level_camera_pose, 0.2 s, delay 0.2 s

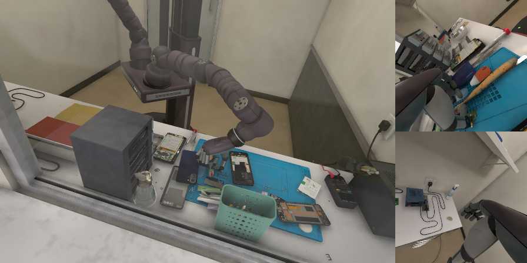R -642 187 1052, 0 100 0, -87 0 -49, 114, tips 15 -24 137, 21 109 141, 4 109 141, -13 110 136, -28 111 118. L 116 590 565, -6 99 -16, 99 5 -10, 4, tips 16 -27 122, 17 -57 122, 6 -35 80, -9 -32 70, -22 -32 63. Camera 1347, 7 60 80, 99 -12 0
R340547513500600500413500451114t500500500i500500500m500500500r500500500l500500500 L529647391494599484599505490004t500500500i500500500m500500500r500500500l500500500

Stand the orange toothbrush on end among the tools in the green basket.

L529648391494599484599505490005t501501500l500500499
